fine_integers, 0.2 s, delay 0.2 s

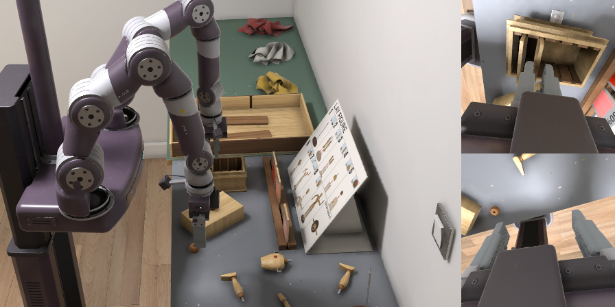R 325 -130 1005, 0 0 -100, 0 -100 0, 94. L 314 336 920, 0 1 -100, 99 12 0, 15. Base. Camera 481 -1432 2114, -5 83 -56, 100 5 -2
32488,-12961,100520,31404,1,-29,9400,31433,33589,92043,-20816,-23405,-102,1475,0,0,0

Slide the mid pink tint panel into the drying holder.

32488,-12969,100526,31413,1,-37,9400,33221,31540,95463,-20810,-23406,-98,2575,-6,5,1
